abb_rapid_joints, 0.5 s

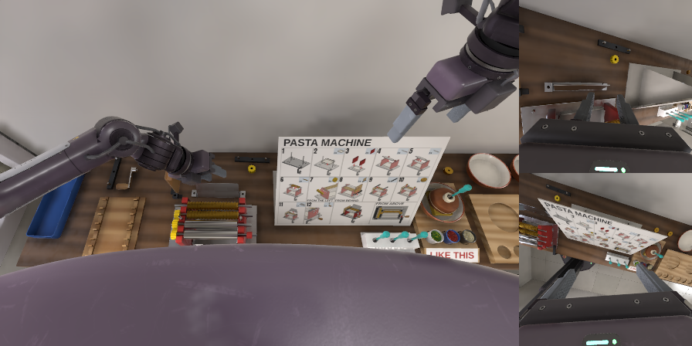R joints 156 58 -137 126 -83 32 126, 377 -277 437, 0 0 -100, 34 -94 0, 110. L joints 35 55 -60 107 -54 -15 122, 430 125 140, 17 -46 -87, -1 -88 47, 40. Torso joints 927. Base. Head 0 63. Camera 118 0 768, 45 0 -89, 0 -100 0
T_ROB_R: MoveAbsJ [155.8,57.8,-136.6,125.9,-83.4,31.9,126.2], vmax, fine, tool0;
T_ROB_R: g_MoveTo 110.0;
T_ROB_L: MoveAbsJ [35.1,55.2,-60.3,107.3,-53.5,-15.5,122.0], vmax, fine, tool0;
T_ROB_L: g_MoveTo 40.1;
Set_torso [926.9];
Set_base [0.0,0.0,0.0];
Set_head [-0.1,62.9];

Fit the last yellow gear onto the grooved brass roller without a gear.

T_ROB_R: MoveAbsJ [155.9,58.0,-136.6,126.0,-83.5,31.9,126.2], vmax, fine, tool0;
T_ROB_L: MoveAbsJ [47.2,25.1,-70.0,82.0,-66.9,-38.8,128.2], vmax, fine, tool0;
Set_base [0.0,-0.1,0.0];
